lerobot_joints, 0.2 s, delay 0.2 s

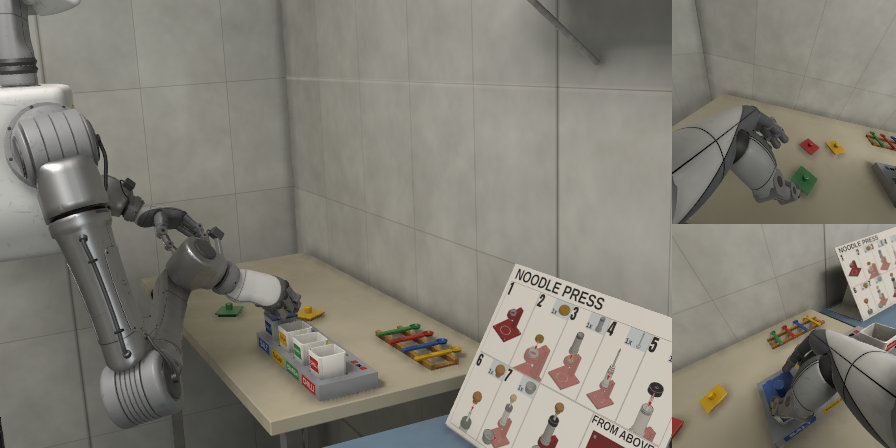R joints 8 19 -60 121 -30 -80 125, 489 -11 97, 45 59 -67, 75 -66 -7, 25, tips 14 24 133, 16 83 135, 7 47 79, -11 44 70. L joints -38 71 -8 135 7 -20 108, 406 366 160, 28 -65 -70, -92 -40 0, 63, tips 12 -11 134, 24 -91 136, 7 -90 135, -11 -91 131. Torso joints 792. Base. Camera -57 -1558 612, 39 89 -21, 91 -41 -6
{"right_j1.pos": 8.3, "right_j2.pos": 19.4, "right_j3.pos": -60.3, "right_j4.pos": 121.2, "right_j5.pos": -30.4, "right_j6.pos": -79.7, "right_j7.pos": 125.1, "right_grip.pos": 24, "right_thumb_x.pos": 14.3, "right_thumb_y.pos": 24.3, "right_thumb_z.pos": 133.4, "right_index_x.pos": 16.1, "right_index_y.pos": 82.9, "right_index_z.pos": 134.9, "right_middle_x.pos": 7.0, "right_middle_y.pos": 47.3, "right_middle_z.pos": 78.6, "right_ring_x.pos": -10.7, "right_ring_y.pos": 43.7, "right_ring_z.pos": 70.0, "left_j1.pos": -37.6, "left_j2.pos": 71.3, "left_j3.pos": -7.5, "left_j4.pos": 134.6, "left_j5.pos": 6.8, "left_j6.pos": -19.9, "left_j7.pos": 108.0, "left_grip.pos": 61, "left_thumb_x.pos": 12.1, "left_thumb_y.pos": -10.9, "left_thumb_z.pos": 134.2, "left_index_x.pos": 24.5, "left_index_y.pos": -90.6, "left_index_z.pos": 135.7, "left_middle_x.pos": 6.6, "left_middle_y.pos": -90.3, "left_middle_z.pos": 135.2, "left_ring_x.pos": -10.9, "left_ring_y.pos": -91.4, "left_ring_z.pos": 131.4, "t1.pos": 791.7, "forward.pos": 0.0, "left.pos": 0.0, "turn_left.pos": 0.0}

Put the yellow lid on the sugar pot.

{"right_j1.pos": 11.9, "right_j2.pos": 18.3, "right_j3.pos": -59.5, "right_j4.pos": 122.3, "right_j5.pos": -26.4, "right_j6.pos": -80.9, "right_j7.pos": 121.6, "right_grip.pos": 27, "right_thumb_x.pos": 13.7, "right_thumb_y.pos": 19.4, "right_thumb_z.pos": 134.3, "right_index_x.pos": 16.4, "right_index_y.pos": 81.7, "right_index_z.pos": 135.5, "right_middle_x.pos": 7.0, "right_middle_y.pos": 47.2, "right_middle_z.pos": 80.4, "right_ring_x.pos": -10.6, "right_ring_y.pos": 43.7, "right_ring_z.pos": 71.3, "left_j1.pos": -37.7, "left_j2.pos": 71.4, "left_j3.pos": -7.4, "left_j4.pos": 134.7, "left_j5.pos": 6.9, "left_j6.pos": -19.8, "left_j7.pos": 108.0, "left_grip.pos": 61, "left_thumb_x.pos": 11.9, "left_thumb_y.pos": -11.1, "left_thumb_z.pos": 134.2, "left_index_x.pos": 24.4, "left_index_y.pos": -90.5, "left_index_z.pos": 135.7, "left_middle_x.pos": 6.6, "left_middle_y.pos": -90.1, "left_middle_z.pos": 135.2, "left_ring_x.pos": -10.9, "left_ring_y.pos": -91.2, "left_ring_z.pos": 131.5, "t1.pos": 791.4, "forward.pos": 0.0, "left.pos": 0.1, "turn_left.pos": 0.0}
